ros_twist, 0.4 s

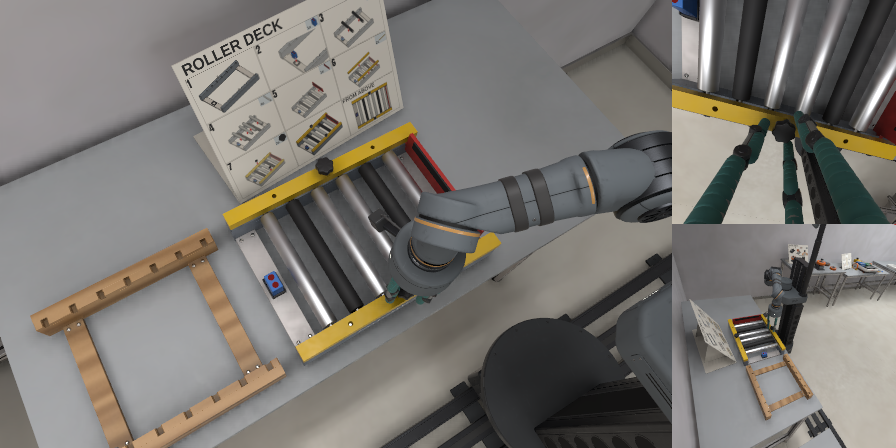R 370 440 940, 0 0 -100, 86 -51 0, 45. Base. Camera 240 696 1783, 32 -23 -92, -49 -87 5

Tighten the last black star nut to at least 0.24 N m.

twist: {linear: {x: 0.000, y: -0.001, z: 0.018}, angular: {x: 0.00, y: 0.00, z: 0.00}}
gripper: {position: 0.086}
cmd_vel: {linear: {x: 0.000, y: 0.000}, angular: {z: 0.000}}
